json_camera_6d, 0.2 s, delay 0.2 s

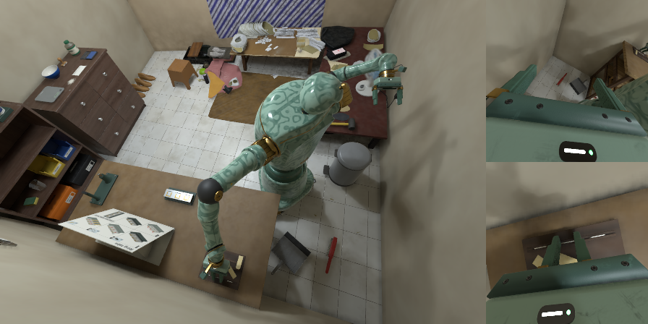R -118 540 1005, -2 87 50, -95 -16 25, 26. L 731 -301 1092, 1 100 -3, -100 1 0, 110. Base. Camera 1141, -14 -46 -87
{"right": {"position": [-0.118, 0.540, 1.005], "rotation": [-0.301, 0.469, -0.830, -0.954, -0.163, 0.253], "gripper": 0.026}, "left": {"position": [0.731, -0.301, 1.092], "rotation": [-0.004, -0.026, -1.000, -1.000, 0.009, 0.004], "gripper": 0.110}, "base": [0.000, 0.000, 0.000]}

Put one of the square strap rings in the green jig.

{"right": {"position": [-0.120, 0.534, 0.996], "rotation": [-0.300, 0.469, -0.831, -0.954, -0.163, 0.252], "gripper": 0.021}, "left": {"position": [0.731, -0.301, 1.093], "rotation": [-0.004, -0.026, -1.000, -1.000, 0.009, 0.004], "gripper": 0.110}, "base": [0.000, 0.000, 0.000]}
